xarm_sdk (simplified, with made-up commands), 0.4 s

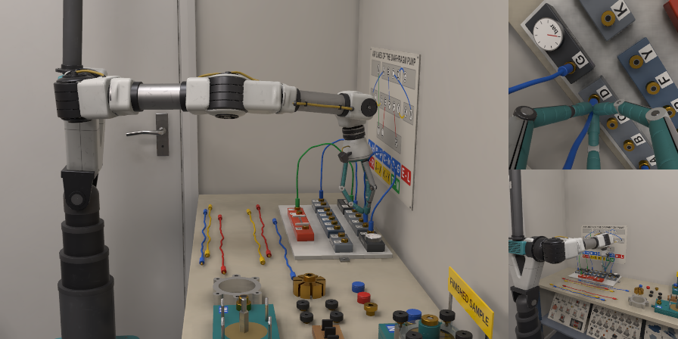R 794 -177 82, 17 -2 -99, -37 92 -8, 1, tips 0 -8 199, 5 3 197, -6 4 198. Base. Camera 350 -1933 583, 8 97 -21, 100 -8 0
arm.set_servo_cartesian([794.4, -176.9, 81.6, -175.4, 8.4, -157.3])
arm.set_gripper_position(6)
arm.move_thumb(0.0, -8.1, 199.2)
arm.move_index(4.9, 3.1, 197.4)
arm.move_middle(-6.0, 4.1, 198.3)
base.move(0.0, 0.0, 0.0)

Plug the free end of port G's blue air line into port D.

arm.set_servo_cartesian([792.8, -179.7, 65.5, -175.3, 8.0, -157.3])
arm.set_gripper_position(97)
arm.move_thumb(0.0, 12.0, 191.0)
arm.move_index(-15.1, -9.0, 188.3)
arm.move_middle(18.0, -10.9, 187.2)
base.move(0.1, 0.0, 0.0)
